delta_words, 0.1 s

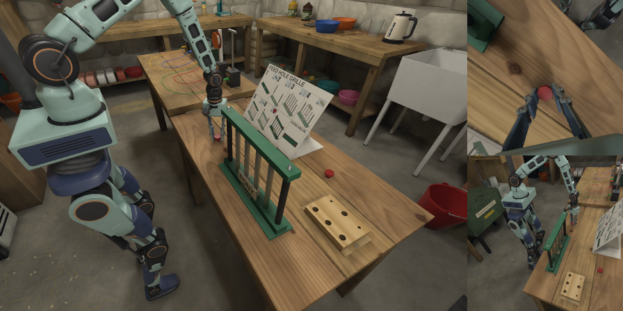R -84 594 837, 0 100 -1, -99 0 15, 34. Base. Camera 621, -1 65 76, 100 1 0

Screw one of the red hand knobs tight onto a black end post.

R up 12 tipaway 0 close 34 B500500500
